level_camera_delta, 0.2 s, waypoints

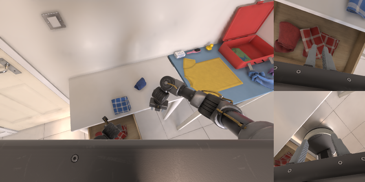R 144 793 309, 6 100 -2, 97 -7 -25, 60. L -156 851 180, -10 96 25, 92 0 38, 16. Base. Head 0 60. Camera 1625, 0 87 50, 100 0 0

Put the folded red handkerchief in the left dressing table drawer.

R501500500500500501500 L492512504511496505494 B500500500
